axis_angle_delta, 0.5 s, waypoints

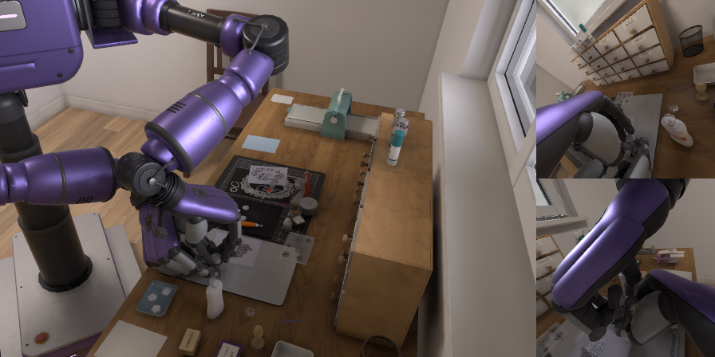R 646 409 782, 36 64 -68, 85 -52 -4, 11, tips 26 55 218, 29 106 220, 12 79 109, -18 75 98, -39 74 88. L 647 416 821, -1 0 -100, -2 -100 0, 16, tips 27 -58 217, 42 -103 219, 11 -99 219, -17 -71 113, -37 -69 102. Camera 1391 147 1684, -69 39 -61, 47 88 4

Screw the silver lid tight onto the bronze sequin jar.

right position: 0.0 0.1 -0.1; rotation: -0.75 -0.66 -0.02 0.1; gripper: 0.0; thumb: 0.3 3.2 -1.0; index: 0.4 -3.2 -1.2; middle: 0.0 0.0 0.0; ring: 0.0 0.0 0.0; little: 0.1 0.1 -0.1
left position: -0.1 0.0 0.0; rotation: -0.01 -0.01 -1.00 47.1; gripper: 0.1; thumb: 0.1 -2.2 -0.6; index: -0.2 1.2 -0.4; middle: -0.1 1.0 -0.5; ring: 0.0 -0.1 -1.0; little: 0.1 -0.2 -0.8
